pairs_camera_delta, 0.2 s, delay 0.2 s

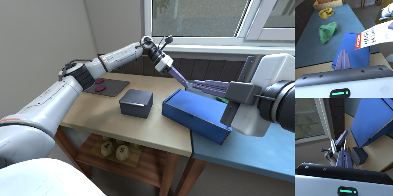R 156 -39 308, -22 -27 94, -24 95 21, 0. L 186 -64 481, 75 65 13, -31 51 -80, 0. Base. Head 34 33. Camera 349, 0 -84 -54

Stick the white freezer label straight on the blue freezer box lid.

R: position x=+60 y=+2 z=+66 rotation rx=+1.6 ry=+3.0 rz=+1.3 grip=-1 | L: position x=+0 y=+0 z=+0 grip=+1 | base forward=+0 left=+0 turn_left=+0.0
